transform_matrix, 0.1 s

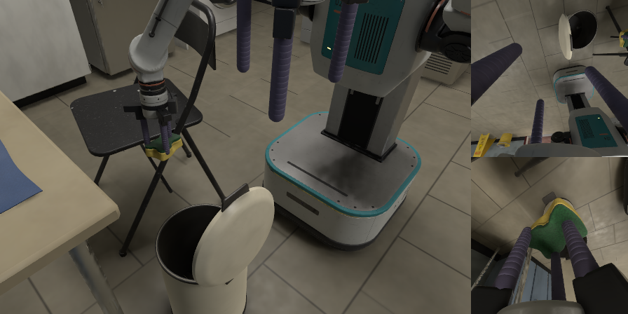R 613 -264 514, 9 10 -99, -96 -27 -12, 56. L 691 172 900, 0 0 -100, 0 -100 0, 116. Camera 988 374 1089, -55 -52 -66, -69 72 0
right matrix: 0.280 -0.956 0.092 0.613 -0.957 -0.271 0.100 -0.264 -0.071 -0.116 -0.991 0.514; gripper: 0.056
left matrix: 1.000 0.000 -0.002 0.691 0.000 -1.000 0.002 0.172 -0.002 -0.002 -1.000 0.900; gripper: 0.116

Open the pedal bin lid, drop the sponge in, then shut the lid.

right matrix: 0.336 -0.935 0.110 0.625 -0.938 -0.322 0.130 -0.212 -0.086 -0.147 -0.985 0.506; gripper: 0.054
left matrix: 1.000 0.000 -0.001 0.691 0.000 -1.000 0.000 0.172 -0.001 0.000 -1.000 0.900
